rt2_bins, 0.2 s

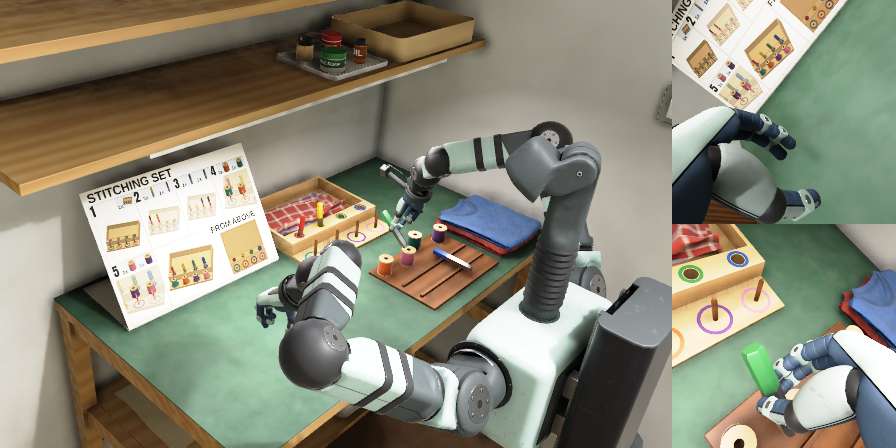R 537 -243 114, 22 40 -89, 27 -90 -34, 10, tips 13 28 105, 20 51 105, 6 52 105, -9 37 47. L 437 241 130, 0 0 -100, -100 -1 0, 40, tips 12 -14 104, 20 -66 105, 6 -66 105, -8 -34 56. Base. Camera -282 959 976, 55 -66 -51, -74 -67 7

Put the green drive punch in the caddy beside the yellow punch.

0 151 123 134 130 100 129 255 128 128 128 128 128 128 128 128 128 128 128 128 128 128 128 128 128 128 129 128 128 128 128 128 128 128 128 128 128 128 128 128 128 128
